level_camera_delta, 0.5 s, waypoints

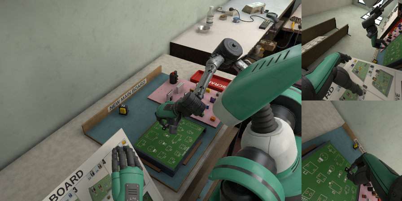R 41 667 663, 9 97 25, -84 -6 54, 2, tips 15 35 124, 16 59 125, 7 45 62, -10 42 56, -22 41 51. L -88 547 367, -39 59 71, -18 71 -68, 96, tips 15 12 123, 21 -106 124, 4 -106 125, -13 -107 122, -28 -104 102. Base. Camera 765, -2 63 78, 100 3 0

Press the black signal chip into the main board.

R525510487500510499498t502516495i502484494m500500500r499500501l500500500 L500500500 B500500500
